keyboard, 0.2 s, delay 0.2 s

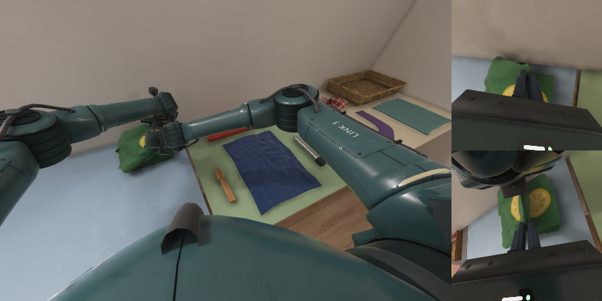R -260 408 400, -60 64 47, 80 46 39, 7. L -319 409 520, -60 70 39, 79 46 41, 7. Base. Head -12 48. Camera 508, 0 74 67, 100 0 0

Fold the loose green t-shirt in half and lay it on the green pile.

R> d7 f7 w4 x1 L> d6 f7 w4 x1
